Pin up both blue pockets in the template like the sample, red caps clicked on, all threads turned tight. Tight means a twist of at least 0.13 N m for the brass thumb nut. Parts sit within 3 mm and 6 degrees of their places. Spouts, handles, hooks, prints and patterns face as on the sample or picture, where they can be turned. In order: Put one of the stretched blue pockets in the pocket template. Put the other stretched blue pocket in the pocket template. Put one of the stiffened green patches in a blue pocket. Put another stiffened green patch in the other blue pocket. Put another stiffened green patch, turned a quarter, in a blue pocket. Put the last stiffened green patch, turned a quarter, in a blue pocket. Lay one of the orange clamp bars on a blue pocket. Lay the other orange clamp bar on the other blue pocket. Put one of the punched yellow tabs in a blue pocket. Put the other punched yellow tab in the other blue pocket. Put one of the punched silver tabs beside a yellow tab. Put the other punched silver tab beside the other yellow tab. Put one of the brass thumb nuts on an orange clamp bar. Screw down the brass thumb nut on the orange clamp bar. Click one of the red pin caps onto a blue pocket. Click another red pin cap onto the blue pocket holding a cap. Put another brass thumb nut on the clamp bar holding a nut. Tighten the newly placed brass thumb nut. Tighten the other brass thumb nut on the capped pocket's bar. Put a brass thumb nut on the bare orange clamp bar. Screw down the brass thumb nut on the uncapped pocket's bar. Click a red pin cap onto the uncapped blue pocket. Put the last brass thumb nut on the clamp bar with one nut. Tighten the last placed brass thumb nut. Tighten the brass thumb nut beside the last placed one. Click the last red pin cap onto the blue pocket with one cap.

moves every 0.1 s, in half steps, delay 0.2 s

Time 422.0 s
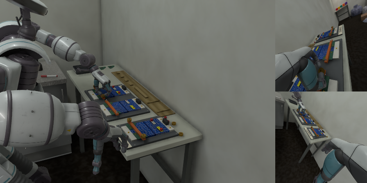C525 R479659447500600500550500587119t521486652i530630654m506630655e371576379 L448700656509599494413511548011t525464634i527422635m509444578e322609707

Lt500498499i499500500m500500509
L500494500i500501500
L500488500t499498500m500499504
L500484500
L500486500502498499500
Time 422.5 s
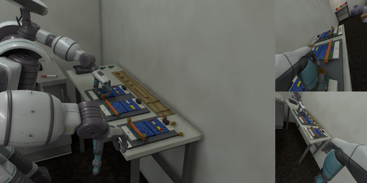C525 R479659447500600500550500587119t521486652i530630654m506630655e371576379 L448700656509599494413510548017t525468634i525416635m509446591e322608707

L494492502508490506500m500500501
L489498504517482511500
L489500506521476512500
L491500505523476511500
L495500504515484505500
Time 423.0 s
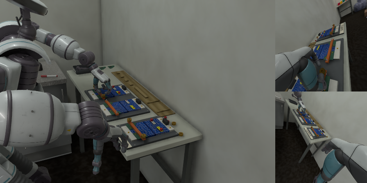C525 R479659447500600500550500587119t521486652i530630654m506630655e371576379 L447697657505600501410504543016t524467634i526416635m509445593e322608707

L498500501505494502500
hold
hold
L500508500500502500500
L499514498
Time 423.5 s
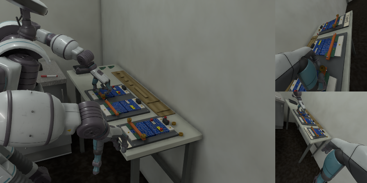C525 R479659447500600500550500587119t521486652i530630654m506630655e371576379 L445697658499599511405496531016t524467634i526417635m509445593e323608707

L494512489
L486506484
L478506491
L473506503501502502500
L478506516i499499501
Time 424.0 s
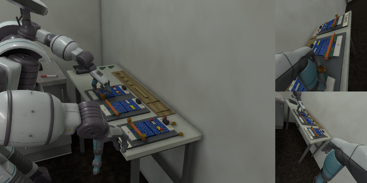C525 R479659447500600500550500587119t521486652i530630654m506630655e371576379 L444698656499599511405496532015t524467634i526417634m509445593e323609707

L487506524i500499501
L503506527
L517506524
L526504512e525500506
L527504497i499497503e532498508
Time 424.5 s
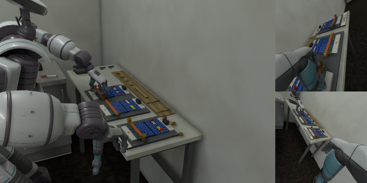C525 R479659447500600500550500587119t521486652i530630654m506630655e371576379 L441699660499599511406496533015t524467634i526417634m509445593e319608706

L522504484
L510504475
L493504473i498495503
L480506479i499495503
L473506490i499495503
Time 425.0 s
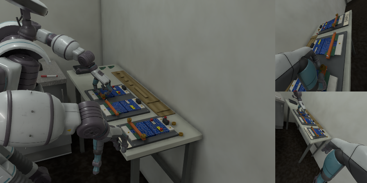C525 R479659447500600500550500587119t521486652i530630654m506630655e370576379 L446699658499599511406495533015t524467634i526419635m509445593e325608707

L472508504i499496502
L478508516
L488510527
L504510530
L518508528
